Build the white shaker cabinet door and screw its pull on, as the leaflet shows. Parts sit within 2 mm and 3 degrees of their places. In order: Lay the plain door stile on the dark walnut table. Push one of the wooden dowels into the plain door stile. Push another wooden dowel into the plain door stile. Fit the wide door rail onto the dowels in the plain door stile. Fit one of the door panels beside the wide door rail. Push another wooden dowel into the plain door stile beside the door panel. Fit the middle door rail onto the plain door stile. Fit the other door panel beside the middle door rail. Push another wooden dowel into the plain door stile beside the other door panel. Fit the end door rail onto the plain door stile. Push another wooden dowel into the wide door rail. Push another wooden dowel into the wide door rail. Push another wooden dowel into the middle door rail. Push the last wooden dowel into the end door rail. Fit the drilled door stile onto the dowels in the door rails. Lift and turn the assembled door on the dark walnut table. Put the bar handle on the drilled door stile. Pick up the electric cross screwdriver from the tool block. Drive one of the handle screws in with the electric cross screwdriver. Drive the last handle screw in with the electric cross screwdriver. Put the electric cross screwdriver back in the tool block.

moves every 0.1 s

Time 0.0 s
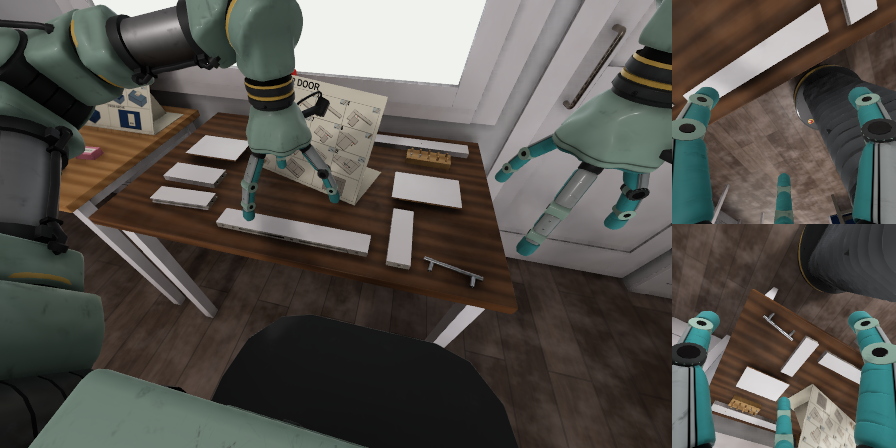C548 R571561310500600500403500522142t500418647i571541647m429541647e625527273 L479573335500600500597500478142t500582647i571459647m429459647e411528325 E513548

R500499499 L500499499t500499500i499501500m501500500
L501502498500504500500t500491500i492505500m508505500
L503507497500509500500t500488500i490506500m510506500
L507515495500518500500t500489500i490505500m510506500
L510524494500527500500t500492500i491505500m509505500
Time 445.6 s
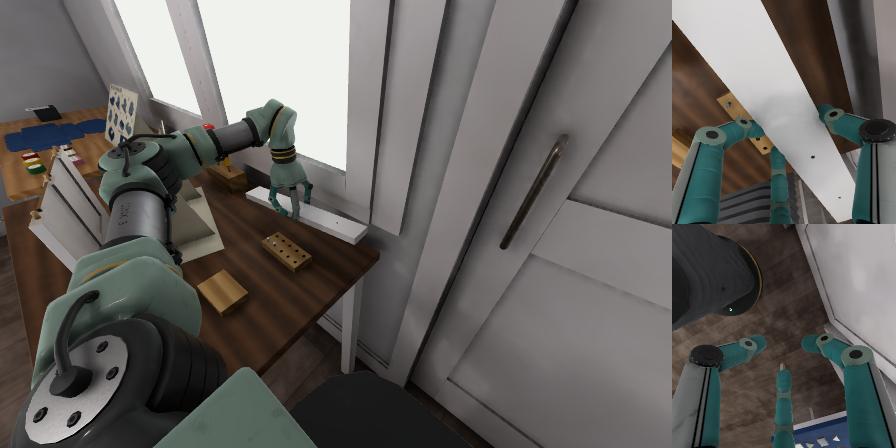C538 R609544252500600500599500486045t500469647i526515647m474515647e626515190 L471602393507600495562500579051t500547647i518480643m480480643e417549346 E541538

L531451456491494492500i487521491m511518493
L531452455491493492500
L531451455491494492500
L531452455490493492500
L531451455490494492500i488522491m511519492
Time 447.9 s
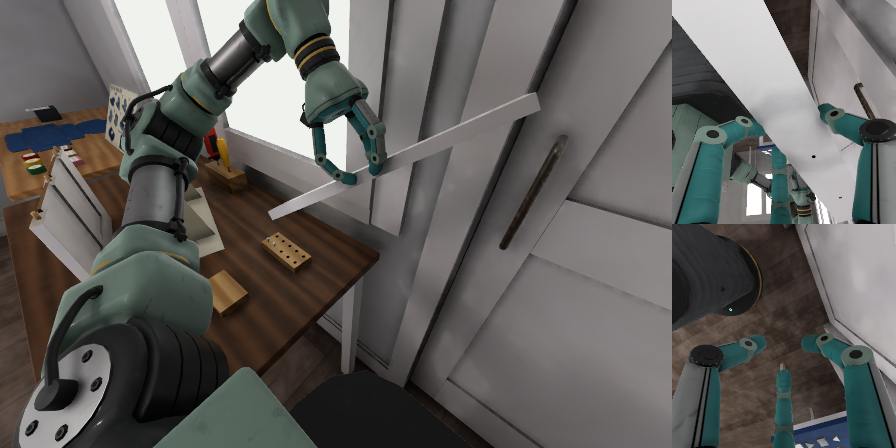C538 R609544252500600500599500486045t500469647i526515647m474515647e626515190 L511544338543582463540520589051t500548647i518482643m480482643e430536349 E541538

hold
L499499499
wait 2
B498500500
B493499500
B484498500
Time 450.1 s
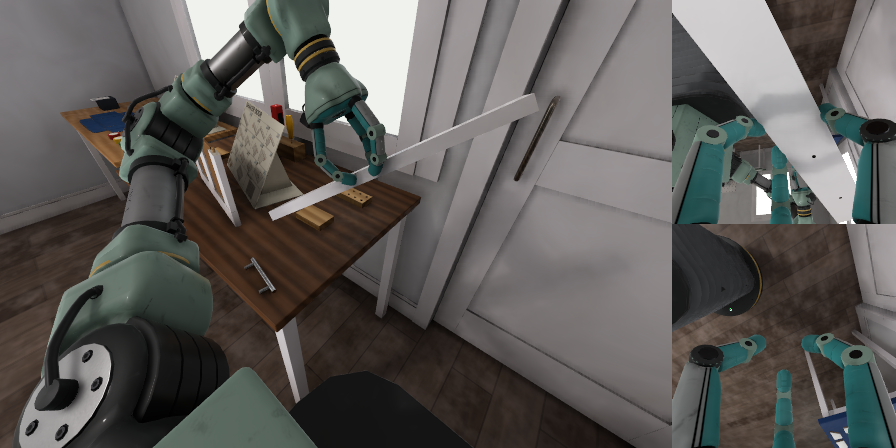C538 R609544252500600500599500486045t500469647i526515647m474515647e628515194 L511544338543582463540520589051t500548647i518482643m480482643e432536353 E541538

Lm506519494 B436491500
B441491500
R501500500 B446492500
Li492523491 B453494500
B461495500
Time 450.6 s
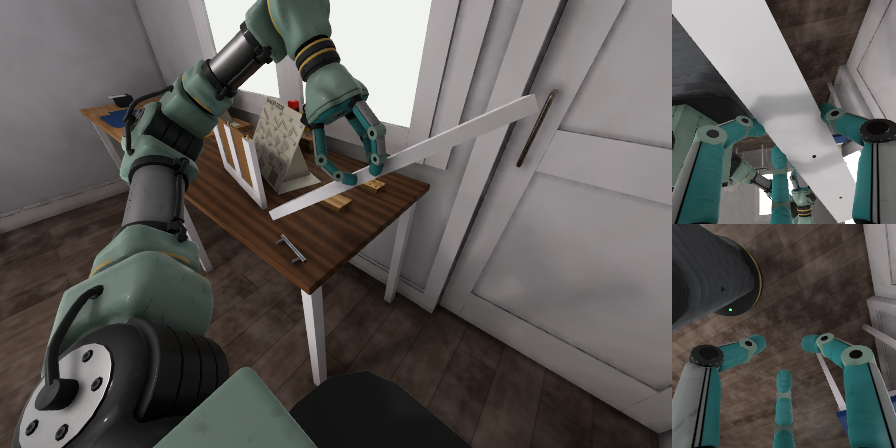C538 R609544252500600501599500486045t500469647i526515647m474515647e626515191 L511544338543582463540519590051t500548647i518482643m480482643e430537350 E541538

B469496500
B477497500
B486498500
hold
B500503500
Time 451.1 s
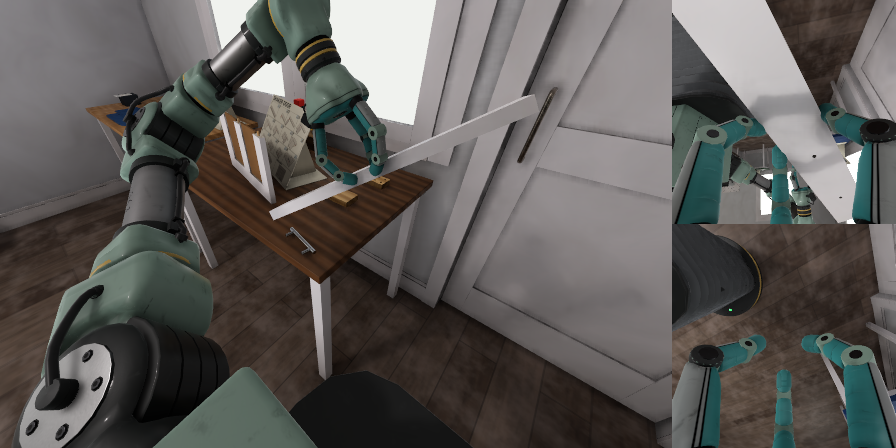C538 R609544253500600501599500486045t500469647i526515647m474515647e626515191 L511544339543582463540519590051t500549647i518482643m480482643e430537350 E541538

B502508500
Li493523492m505519495 B502514500
B503519500
B504525500
B505530500
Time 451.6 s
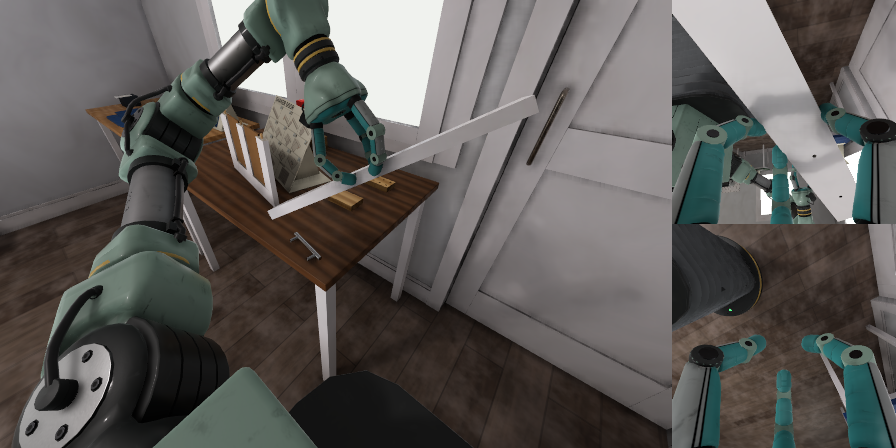C538 R609544252500600501599500486045t500469647i526515647m474515647e626515190 L511544338543582463540519590051t500549647i518483643m480483644e430537349 E541538

B505535500
B506540500
B507545500
B508550500
B508554500
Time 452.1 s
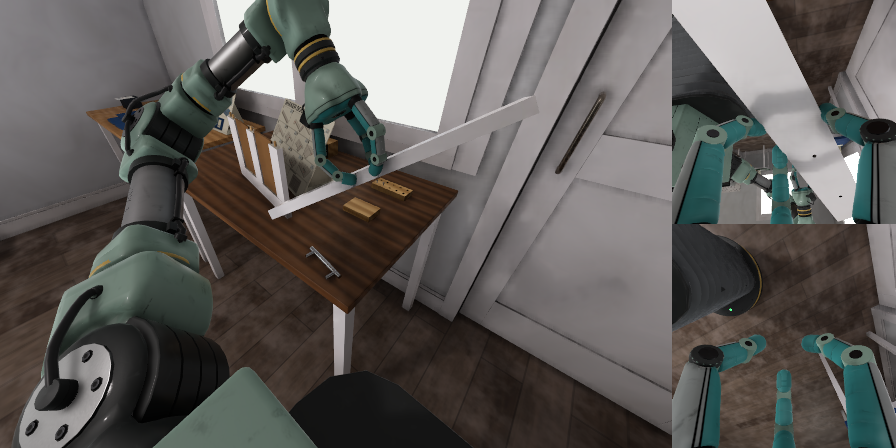C538 R609544252500600501599501486045t500469647i526515647m474515647e627515189 L511544338543582463540520590051t500549647i518483643m480483644e431536348 E541538

L498498500 B509558500
B509561501
B510565501
B510568500
Li494524492m504519494 B511570500
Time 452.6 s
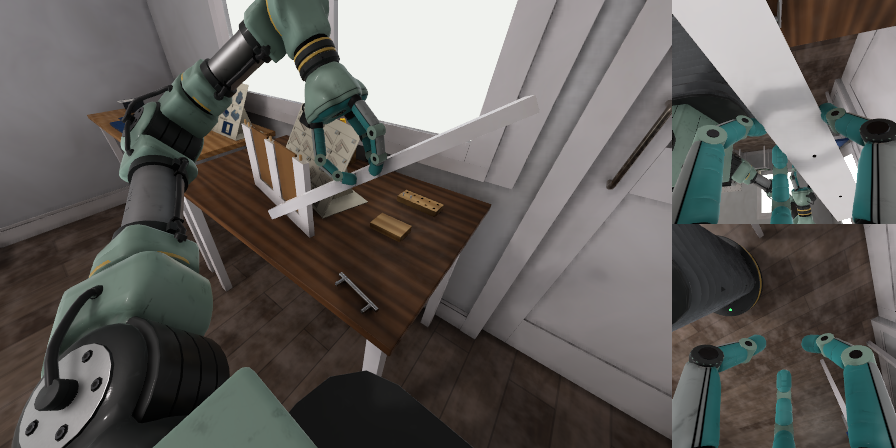C538 R609544252500600500599500486045t500469647i526515647m474515647e628515188 L511544338543582463540520590051t500549647i519483643m480483644e432536347 E541538

B511572500
B511575500
Li484515490m513513492 B512577500
B512577500
B512578500
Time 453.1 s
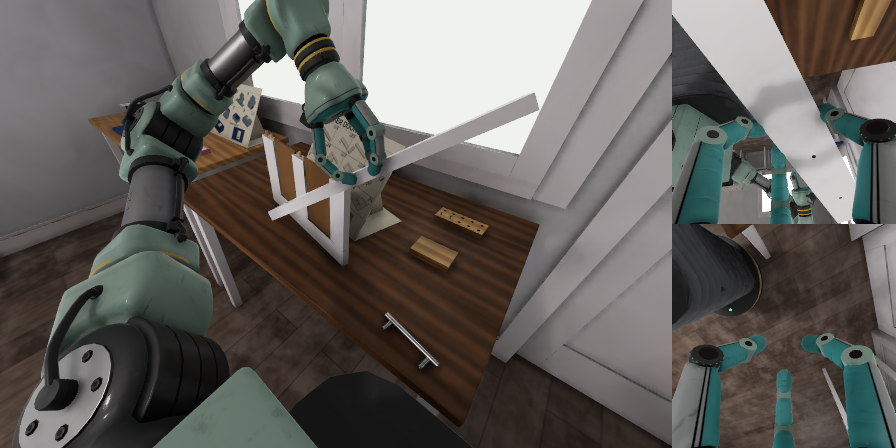C538 R609544252500600500599500486045t500469647i526515647m474515647e626515190 L511544338543582463540520589050t500548647i518481643m481482643e430536349 E541538

B512578500
Li487518491m512517492 B512578500
B512577500
B511577500
B511576501
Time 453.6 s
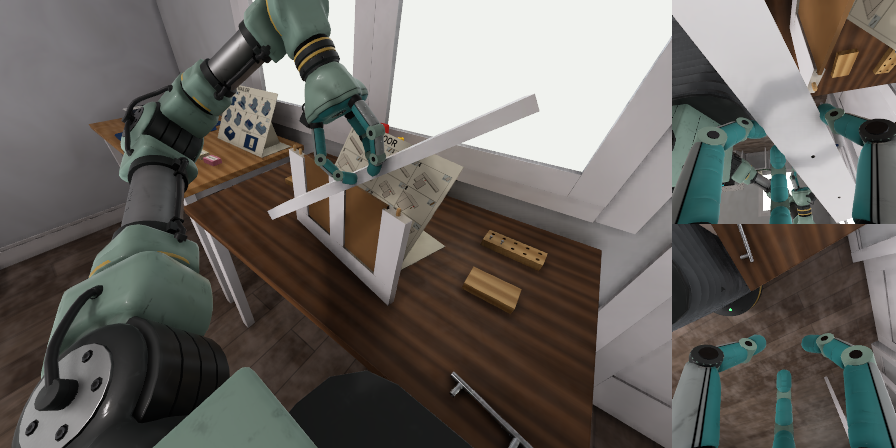C538 R609544252500600500599500486045t500469647i526515647m474515647e628515187 L511544338543582463540520589050t500547647i516481643m482481643e432536346 E541538

B511574501
B511571500
Li488519491m511517492 B511568500
B510566500
B510563500
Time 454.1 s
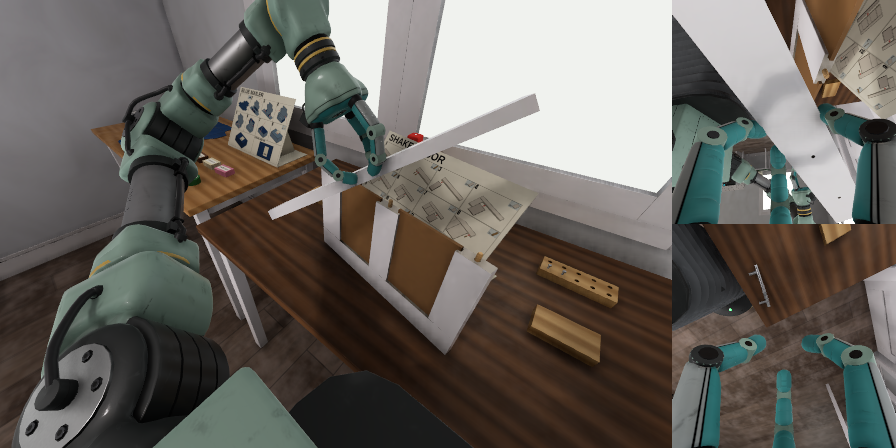C538 R609544252500600500599500486045t500469647i526515647m474515647e626515190 L511544338543582463540520589050t500548647i517481643m482481643e430536349 E541538

B509559500
B509555500
B508551500
B507547500
B506542500
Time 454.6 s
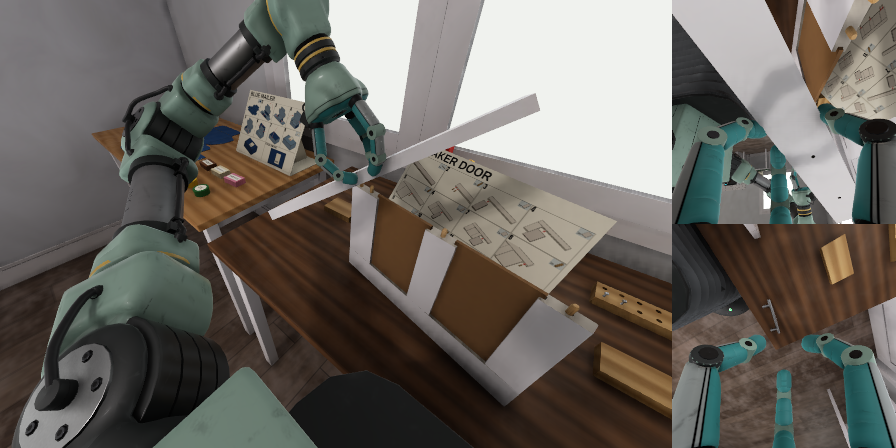C538 R609544252500600500599500486045t500469647i526515647m474515647e627515188 L511544338543582463540520589050t500548647i517481643m482481643e431536347 E541538

Li488520491m510518492 B506537500
B505532500
B504527500
B503521500
B502515500
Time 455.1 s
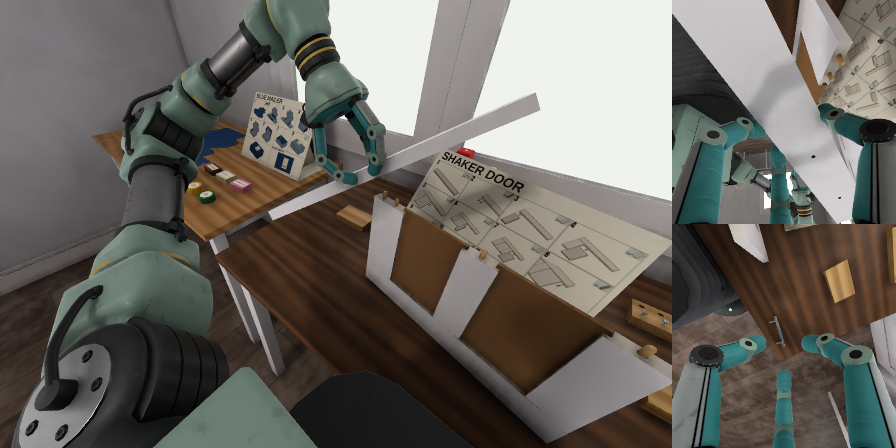C538 R609544252500600500599500486045t500469647i526515647m474515647e626515189 L511544338543582463540520589050t500548647i517481643m482481643e430536349 E541538

B501510500
hold
hold
Li489520492m510518493
hold
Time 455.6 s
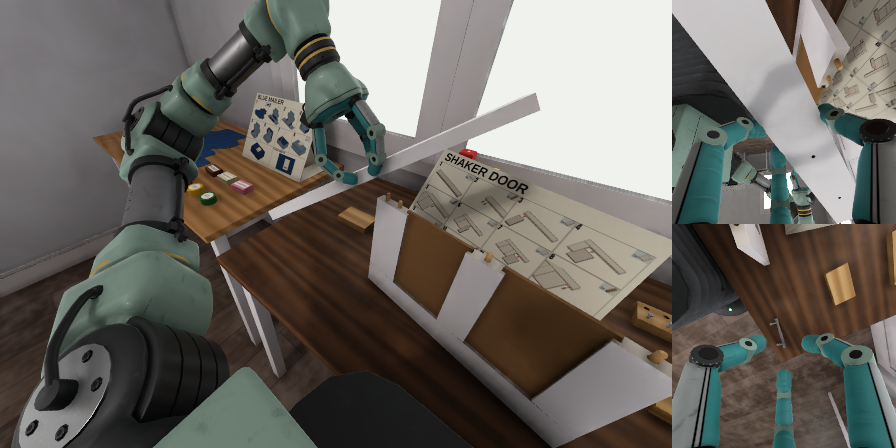C538 R609544252500600500599500486045t500469647i526515647m474515647e625515190 L511544338543582463540519589050t500548647i517482643m482481643e429536350 E541538

hold
hold
E493500
E471500
E438500
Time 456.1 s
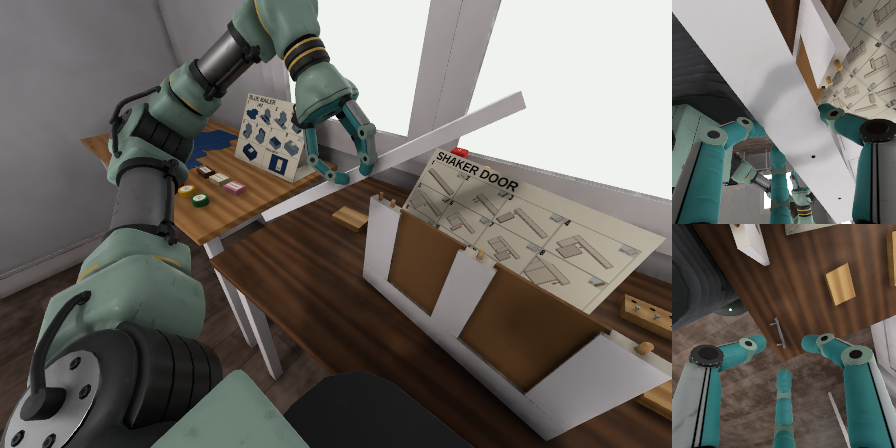C538 R607544258500600500600500491045t500469647i526515647m474515647e627515197 L505544338545582465535520591050t500548647i517482643m482481643e423536345 E538538

E405500
E381500
E375500
E388500
E419500
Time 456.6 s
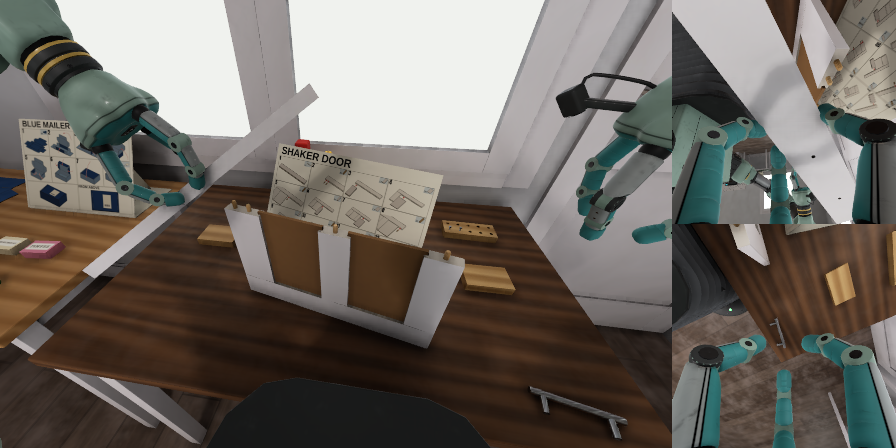C538 R574544311500600500588500547045t500469647i526515647m474515647e624515270 L445544323557582495480520596050t500548647i517482643m482481643e372536285 E506538

Li490521492m509519493
hold
hold
hold
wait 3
R492496503500503504500 L508496501498497500500
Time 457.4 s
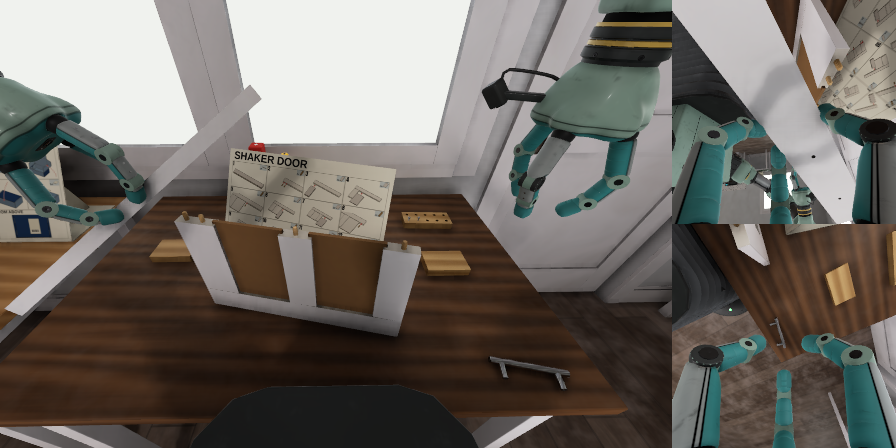C538 R565544318500600500583500556045t500469647i526515647m474515647e619515284 L434544317557582501470520593050t500548647i517482643m482482643e366536271 E499538

R482491507500506509500 L517495504495493499500
R465485515499512516500 L531492509491488498500
R452481521497516522500 L542490514488483497500
R442477526496519526500 L550488517486480496500
R436475528494521529500 L554487518484478496500
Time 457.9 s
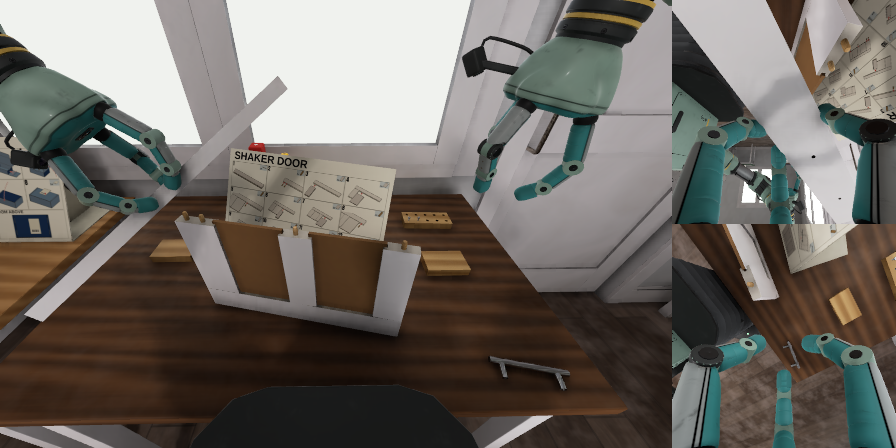C538 R551539325479598500588519543045t500469647i526515647m474515647e613518292 L446541321559581501456531584050t500548647i517482643m482482643e371534279 E499538

R434474529492521530500 L555487518483478495500
R433474529491521531500 L556487517483477495500
R434474528489519530500e462530539 L556487517483477495500
R437475527489518529500 L556487517483478496500
R447479522489515525500 L556486518482478496500i491521492m508519493
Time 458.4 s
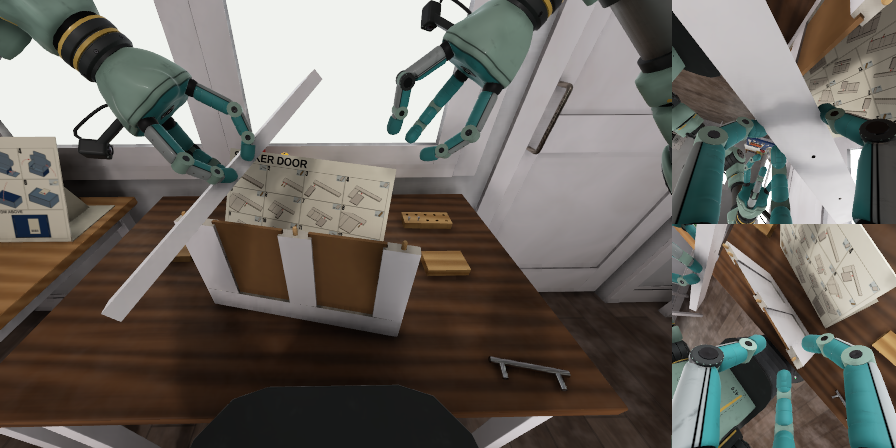C538 R523529336443582499581557514045t500469647i526515647m474515647e599528307 L467537328563577501437551558050t500548647i517482643m481482643e384531292 E499538

R459484517491511519500 L556487518482478496500
R475490509494507512500 L556487518481478496500
L556487517482478495500
R496497500 L555487517482479495500
L552487516482480496500
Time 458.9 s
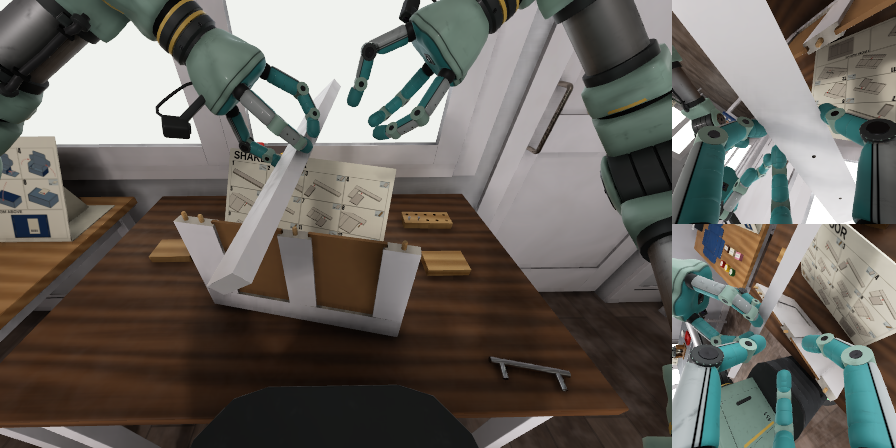C538 R512524340430571499571570501045t500469647i526515647m474515647e593533312 L489532336567574501428565523050t500548647i517482643m481482643e400526303 E499538

L544489514485483497500
L534491510488487497500
L521494506493492498500
hold
hold
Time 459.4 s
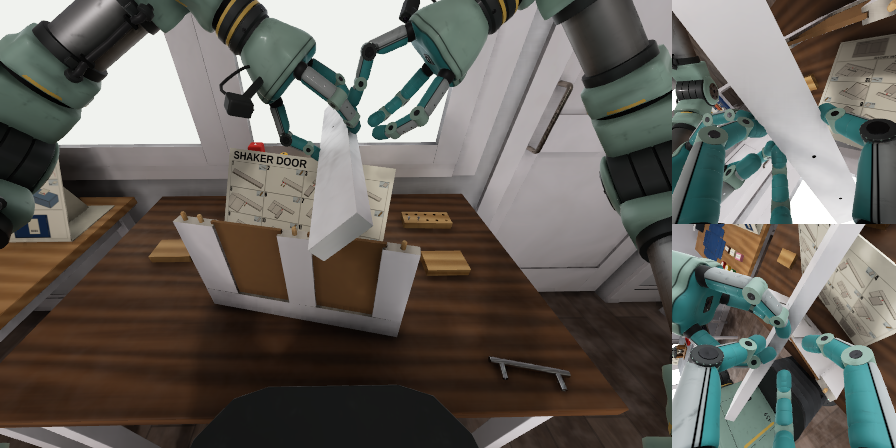C538 R512524341430571499571570501045t500469647i526515647m474515647e592533312 L502530340569572501428569501050t500548647i517482643m481482643e410524308 E499538

hold
hold
Li492521492m507519493
hold
R499499498
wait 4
R494503499501500500500
R489508499 Li493521493m507518494
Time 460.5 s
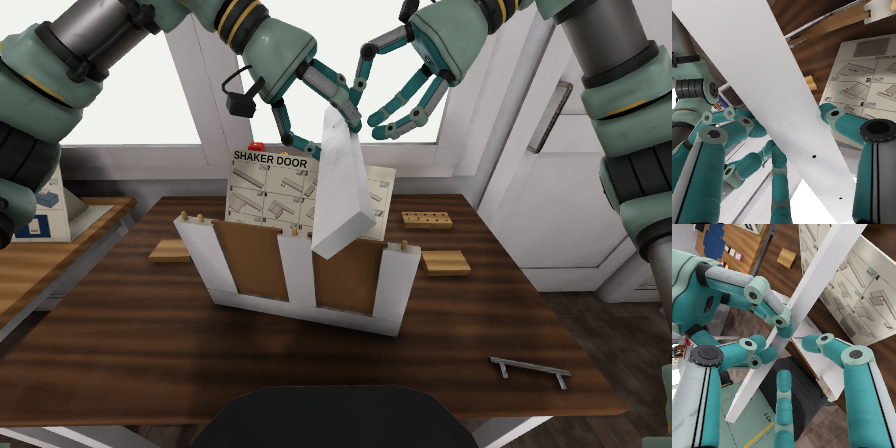C538 R512525341430571499571570501045t500469647i526515647m474515647e592533312 L502530341570572501428570500050t500549647i517482643m481482643e411524308 E499538

R483514499502500500500
R479518499
R480517499
R484514499
R491508498
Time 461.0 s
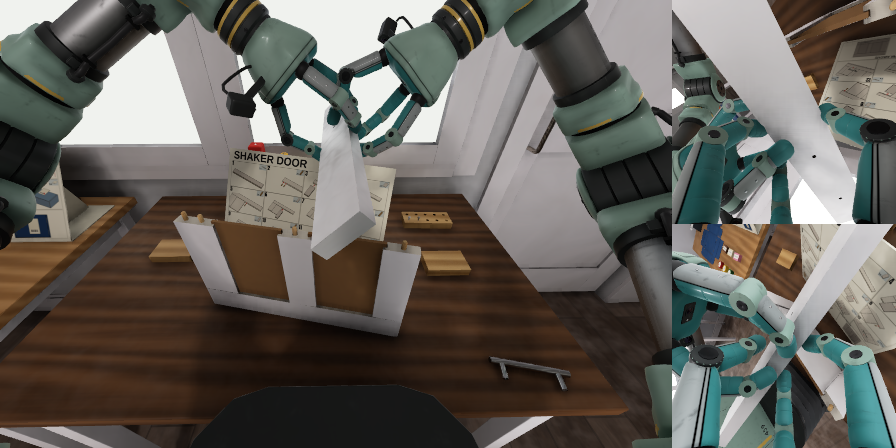C538 R505531341430571500571570502045t500469647i526515647m474515647e589538315 L502530341570572501428570500050t500549647i517483643m481482643e411524308 E499538

hold
hold
hold
hold
Rt500505500i496497500m505497500
hold
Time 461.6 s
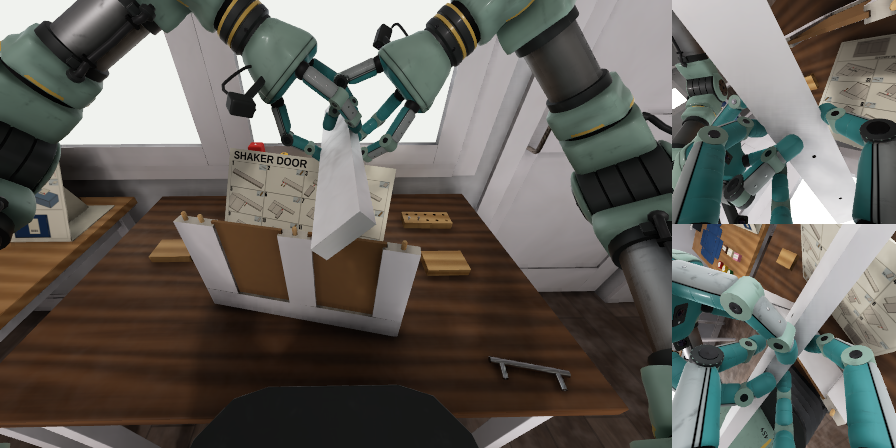C538 R504532341430571500571570502044t500470647i526515647m474515647e589539315 L502530341570572501428570500050t500549647i517483643m481482643e411524308 E499538

Rt500505500i496497500
Rt500505500i495497500m505497500
Rt500505500i495498500m505497500 Lt500467491i494521493m507519494
Rt500505500i495498500m505497500
Rt500505500i495497500m505497500
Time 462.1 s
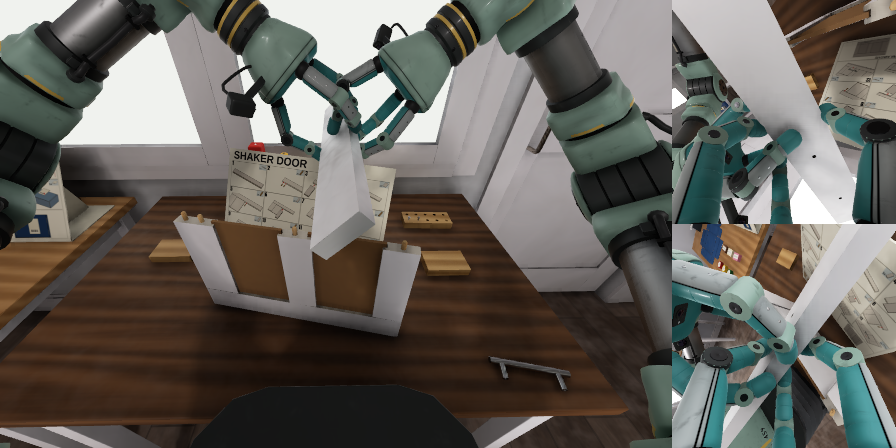C538 R504532341430571500571570502028t500478647i519511647m481511647e589539315 L502530341570572501428570500050t500549647i517483643m481482643e411524308 E499538

Rt500500499i495497500m500500499
Rt500500499i495496499
R499499499i494496499m499500499
Ri494496499
Ri494496499
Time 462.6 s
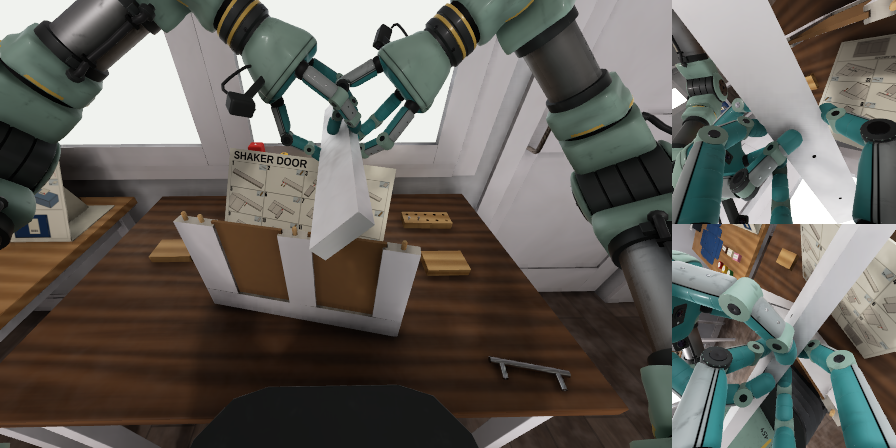C538 R504532341430571500571570502024t500477647i513510648m482511646e589539315 L502530341570572501428570500050t500549647i517483643m481483643e411524308 E499538

Ri494495499
Ri494494499
Ri494494498
Ri497496498
Rt500509496i487490491m511494495
Rt500518492i477484483m521488488
R500498498t500524488i471480476m526484482
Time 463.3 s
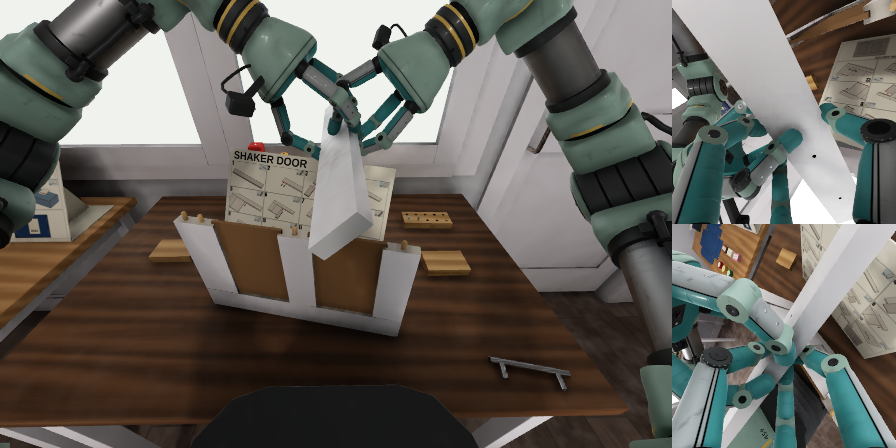C538 R504532341430571500571570502012t500479646i504508645m491509643e589539315 L502529340570572501428570500050t500549647i517483643m481483643e411524308 E499538

Rt500523488i477480479m519486486 Li495521493m505519494
Rt500524487i480480481m515486488
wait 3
Rt500523488i481479482m514485489
hold
hold
Ri482478481m513484488
hold
hold
L500498498
hold
Rt500524487i483477482m512484489
hold
L500499499t500479497i495510497m505509497
Lt500496500i499502500m501502500
Rm511484490 Lt500501500i501500500m499500500
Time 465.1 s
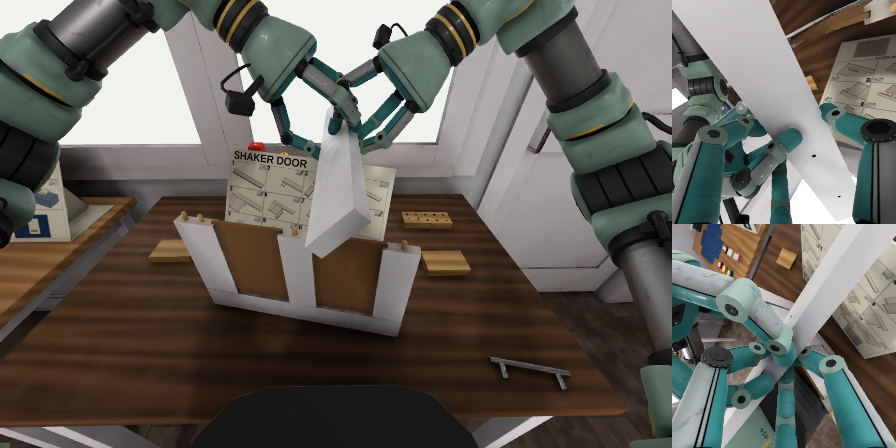C538 R504532341430571500571570502011t500479646i503508645m491508643e589539315 L502529340570572501428570500051t500550647i518482643m482482643e411524308 E499538

Lt500502500i502499500m497499500
Ri484477483 Lt500503500i503499500m496499500
Lt500505500i510497501m490497501
Rt500525486i486477483m511484490 Lt500515499i528489502m472489502
L500499498t500515500i529489503m471489503
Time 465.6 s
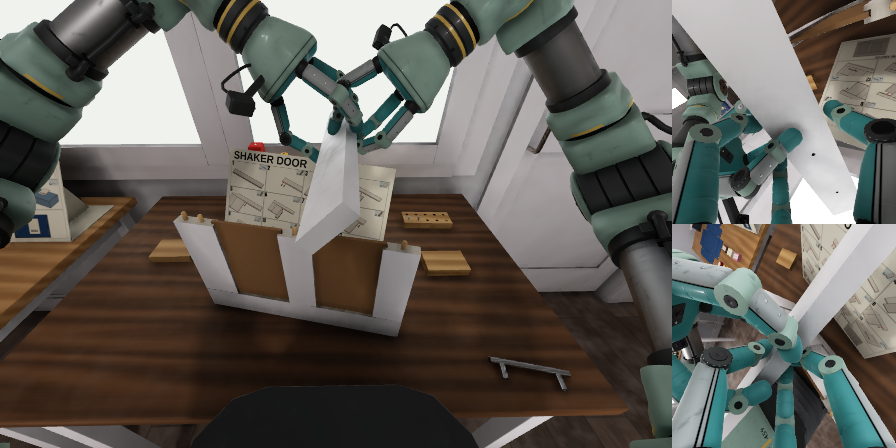C538 R504532341430571500571570502011t500479646i503507645m491507643e589539315 L502529341570572501428570500072t500558647i529478645m470478645e411524308 E499538

Lt500508500
Ri487476484m510485491 Lt500499500i511496500m490497500
Lt500494500
Lt500494500i502500500
Li501500500
hold
Ri488476485m509485492
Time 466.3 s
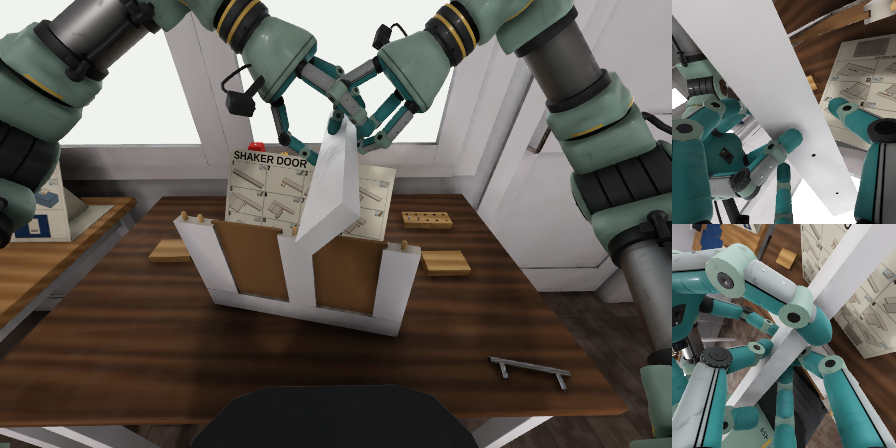C538 R504532341430571500571570502011t500478646i503507645m491507643e589539315 L502529340570572501428570500104t500561647i551470646m448470646e411524308 E499538

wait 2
Ri489475485m508484492
L498497498
L494493499
L487487498
L477477498
L465474494503501502500
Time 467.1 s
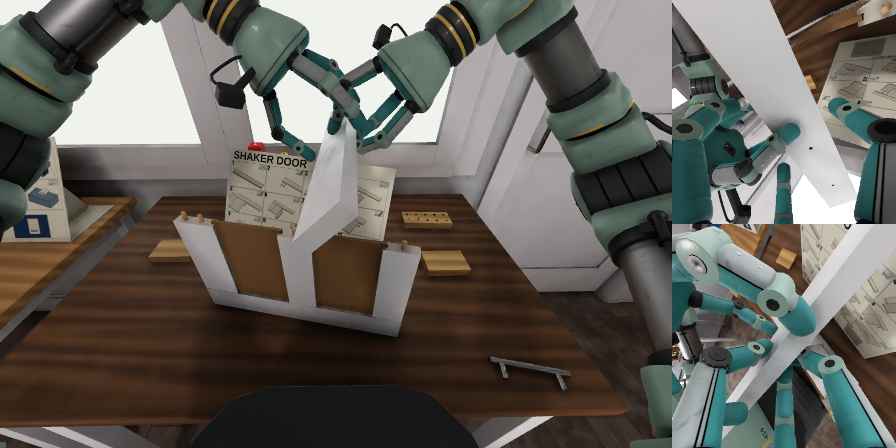C538 R504532341430571500571570502011t500478646i503507645m490506643e589539315 L500527340570572501428570500104t500561647i551470646m448470646e409523307 E499538

Rt500527485i490476486m508484492 L448479486510505506500
R499497498499501499500 L435491477517509511500
R497495497497504498500 L426503469524513515500
R494492496493508495500 L422512464526515518500
R491489494489512493500 L421517462527517520500
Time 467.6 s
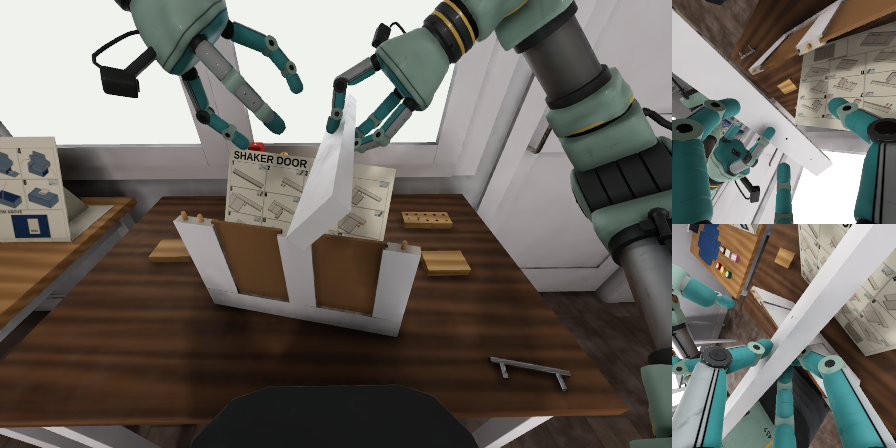C538 R503532340431572500572569498011t500478646i503507645m490507643e588537315 L475524333560579511421557523104t500560647i551470646m448470646e393518294 E499538

R489487493486516491500 L421519462526517522500
R488486492484519489500i491476486m507483492 L422520462526518523500
R488487491484521488500 L423520462525518524500
R488489491484523488500 L423520462523519525500
R487491491485523488500 L423520462522519526500
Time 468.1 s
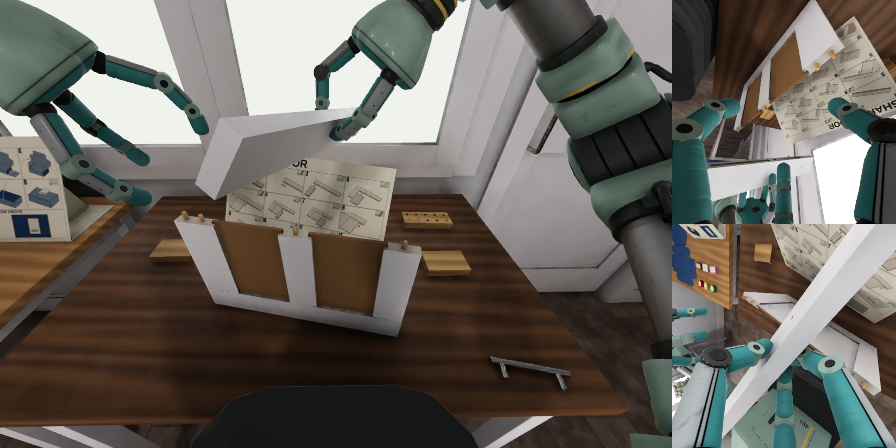C538 R499528338441581500577556470011t500478646i503507645m490506643e580526315 L447531320541587527418522553104t500560647i551470646m448470646e372522272 E499538

R487493491486524489500 L423520462521519527500
R488495492487524489500 L423520462520519527500
R488497492487524488500 L423520462519519528500
R488497492488524488500 L424520463517519529500
R488497491489525488500 L426520463516518530500
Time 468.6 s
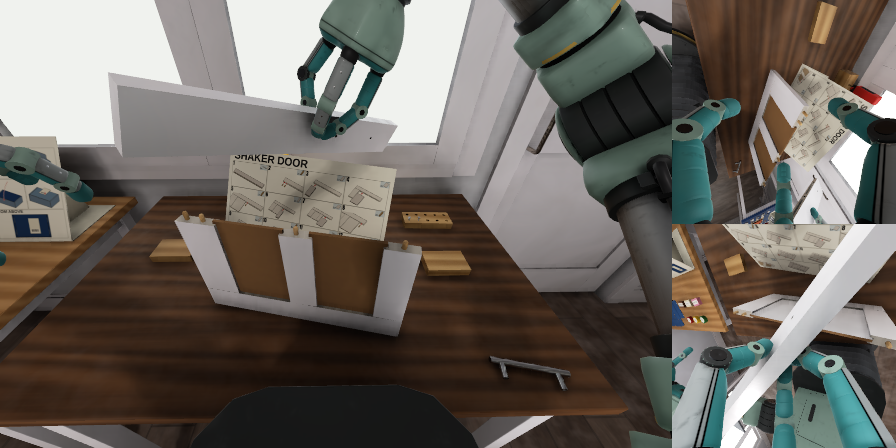C538 R494527336457590500568533434011t500478646i503507645m490506643e571516314 L412540305517587546438473574104t500560647i551470646m448470646e359534247 E499538

R487497491490525488500 L432519466514517528500
R488497491490526489500 L443516471511514524500
R488498491491526489500 L459511479507510518500
R488499492492526489500t500528484i492477487 L476506487504506512500
R488502492493526488500
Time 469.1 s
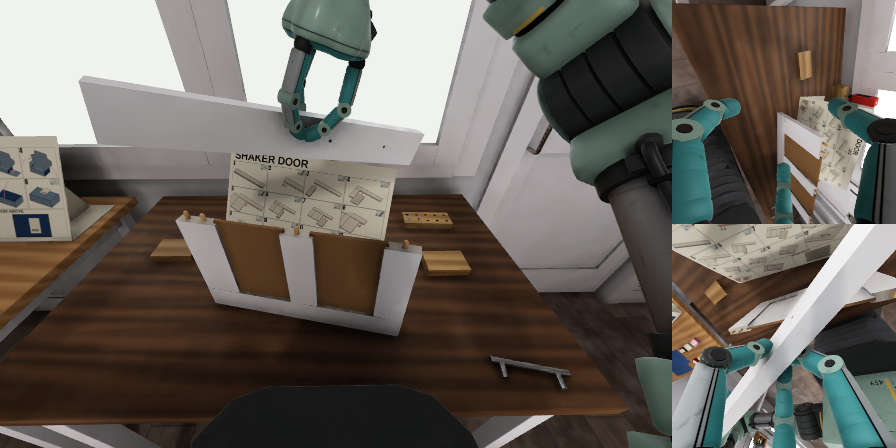C538 R489527333472596500544513411011t500478646i503507645m490506643e561509311 L390547296501582557464447577104t500560647i551470646m448470646e355550232 E499538

R488506492494527488500e469492496
R487512491495527488500e471498499
R487520491496527488500e473504502
R487527491497527489500e475508504
R488534491497527489500
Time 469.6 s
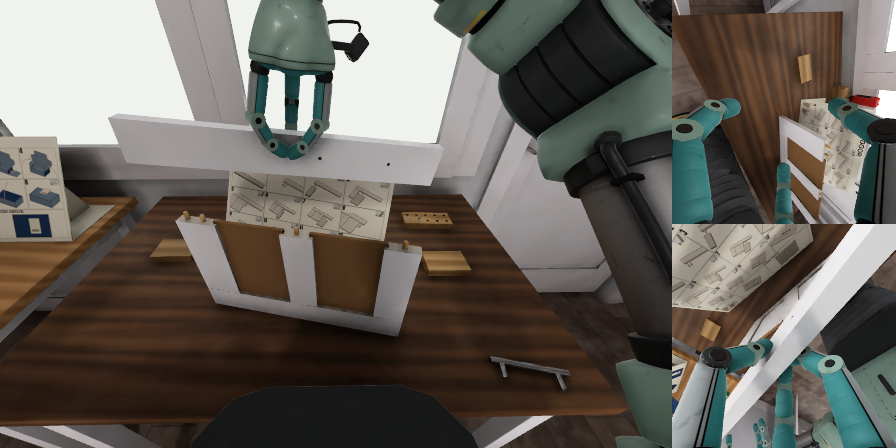C538 R485532330486599501514502401011t500478646i503507645m490506643e551507310 L389547295499582558466446577104t500560647i551470646m448470646e355551231 E499538

R489537492498525490500
R491533493499521491500
R493526494500515493500
R496514496500509496500
R499506497
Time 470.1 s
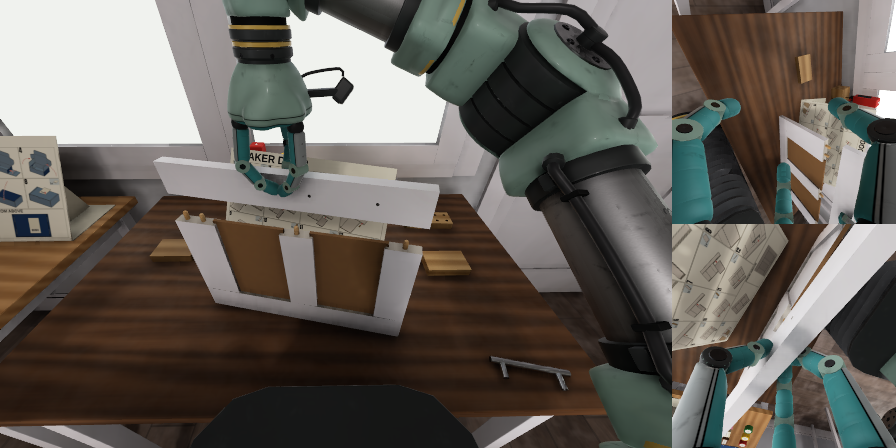C538 R481545328500600501483501401011t500478646i503507645m490506643e545513313 L389547295499582557466446577104t500560647i551470646m448470646e355551231 E499538

hold
hold
hold
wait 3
R502498498
hold
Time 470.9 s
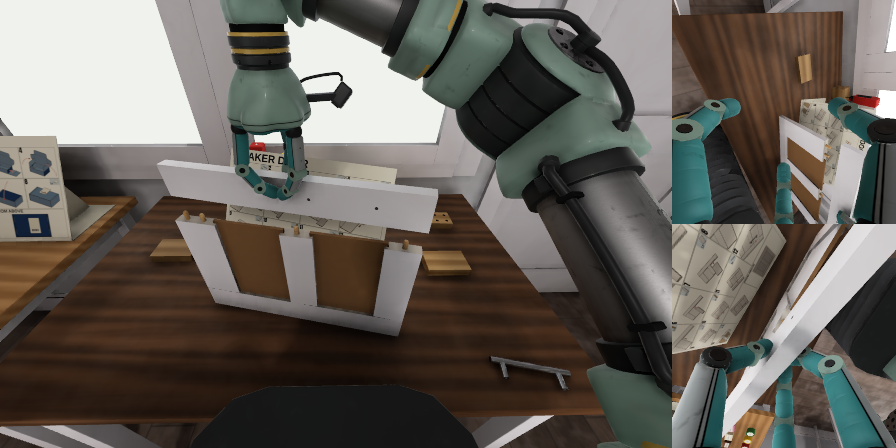C538 R481546328500600500482500402011t500478646i503507645m490506643e545513313 L389547295499582557466446577104t500560647i551470646m448470646e355551231 E499538

hold
R502498499
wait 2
R502501498500499500500
R503505498501498501500
R503511497501496501500
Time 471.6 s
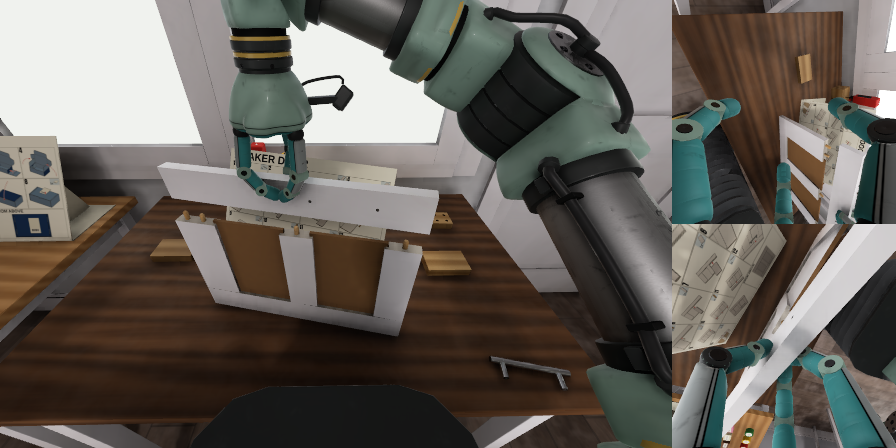C538 R481547328500600501483501401011t500478646i503507645m490506643e545514314 L389547295499582557466446577104t500560647i551470646m448470646e355551231 E499538

R504514498502495502500
R503514497501495502500
R503511497501496502500
R502506497
R502502498
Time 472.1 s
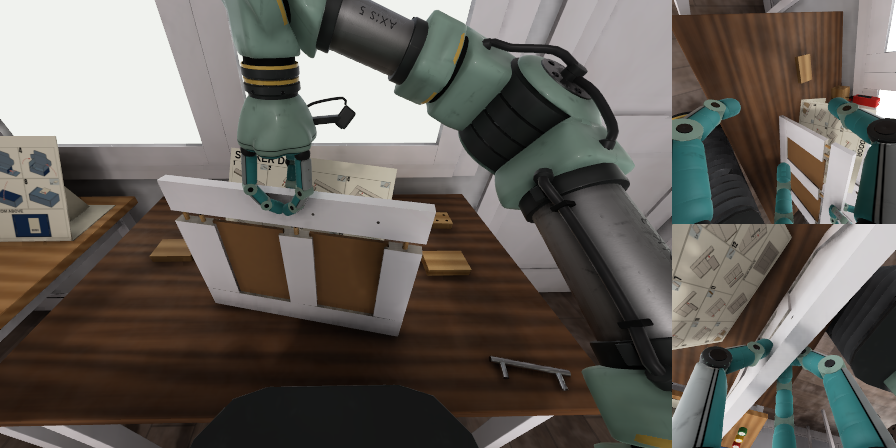C538 R482552327498600502488502401011t500478646i503507645m490506643e548519316 L389547295499582557466446577104t500560647i551470646m448470646e355551231 E499538

R501499499500499500500
hold
R501498499
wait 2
R502498498501500500500
R501499498
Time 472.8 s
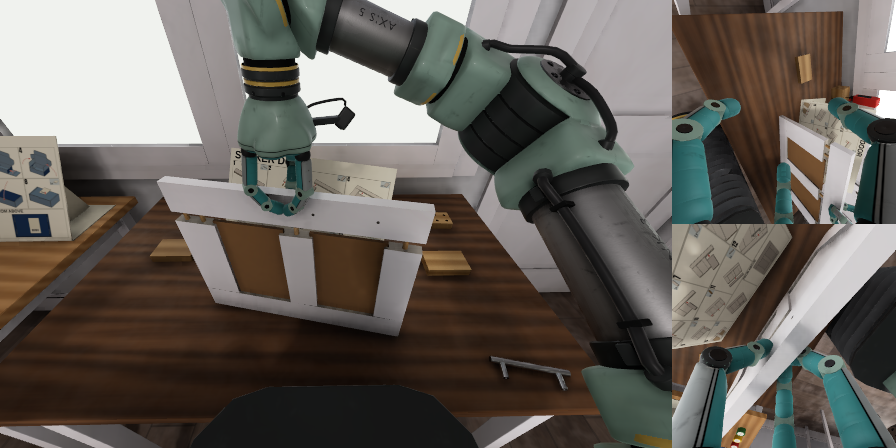C538 R482552327498600502489501401011t500478646i503507645m490506643e548519316 L389547295499582557466446577104t500560647i551470646m448470646e355551231 E499538

Rt500528483i493477488
hold
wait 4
R501499498
hold
R501500498
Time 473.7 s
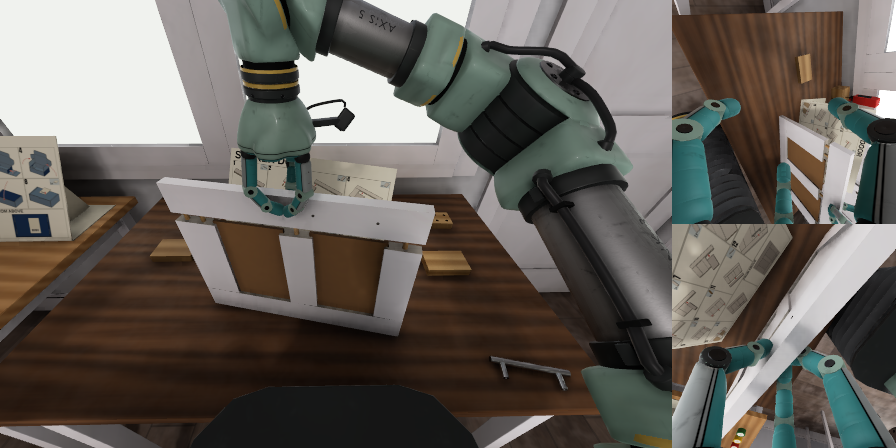C538 R482553327498600502489502401011t500478646i503507645m490506643e548519316 L389547295499582557466446577104t500560647i551470646m448470646e355551231 E499538

R501501499
R501501499
R501502499
R501502499
R501502498
